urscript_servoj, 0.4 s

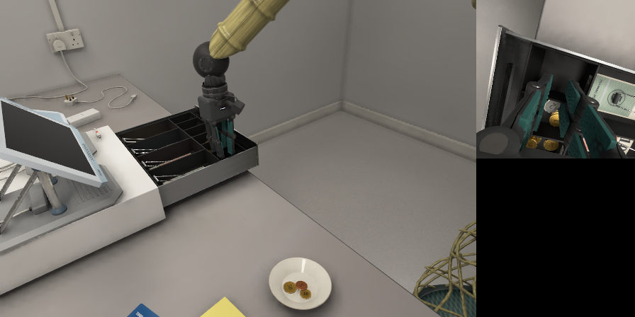R joints 135 -12 2 87 16 -49 44, 824 -70 82, -3 7 -100, 71 71 3, 21. Torso joints 529. Camera 598 673 527, 21 -82 -53, -98 -19 -8
servoj([2.3587, -0.2106, 0.0287, 1.5240, 0.2711, -0.8614, 0.7699])
rq_move(206)
set_torso([0.529])

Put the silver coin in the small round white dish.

servoj([2.3510, -0.2014, 0.0378, 1.5234, 0.2788, -0.8393, 0.7628])
rq_move(224)
